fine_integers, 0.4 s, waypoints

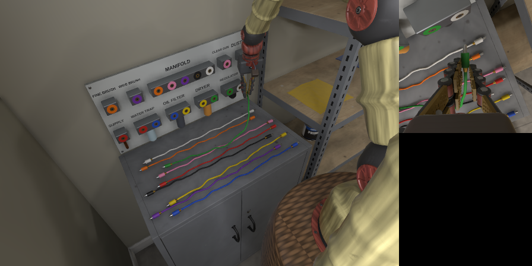R 730 -147 179, 17 -4 -98, -26 -97 -1, 12. Base. Camera -45 309 781, 71 -19 -68, -36 -93 -11
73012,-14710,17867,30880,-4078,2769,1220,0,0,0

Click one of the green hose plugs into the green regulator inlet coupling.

73261,-12832,16149,31351,583,2899,5,1,5,-1
